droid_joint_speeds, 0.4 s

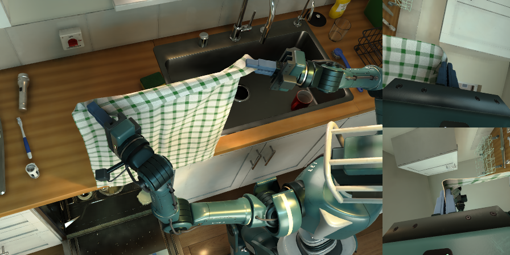R joints 139 -6 -71 70 77 -31 -39, 324 280 1530, 38 92 9, 4 9 -100, 2. L joints 136 77 -49 73 57 -83 86, 318 669 1506, 91 42 -1, 1 0 100, 2. Torso joints 367. Camera -150 671 2241, 43 -24 -87, -33 -94 9

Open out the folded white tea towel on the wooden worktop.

[0.00, 0.00, 0.00, 0.00, 0.00, 0.00, 0.00, 1.00, 0.00, 0.00, 0.00, 0.00, 0.00, 0.00, 0.00, 1.00, 0.000]
